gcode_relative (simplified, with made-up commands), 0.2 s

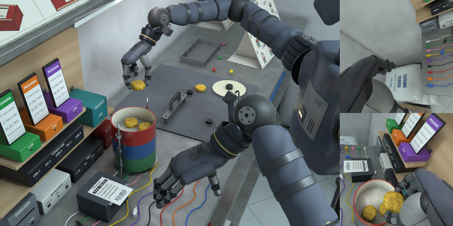R 568 -310 295, -9 24 -97, 94 35 0, 26, tips 16 18 124, 15 74 125, 6 43 69, -10 41 62, -22 39 56. L 475 270 374, 0 0 -100, -100 0 0, 96, tips 15 12 123, 21 -106 124, 4 -106 125, -13 -107 122, -28 -104 102. Base. Camera 575 861 973, -8 -82 -56, -100 9 2

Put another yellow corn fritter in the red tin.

T1 G91 G1 X5.6 Y38.9 Z-14.4 A0.3 B-0.3 C-5.8 S11.0
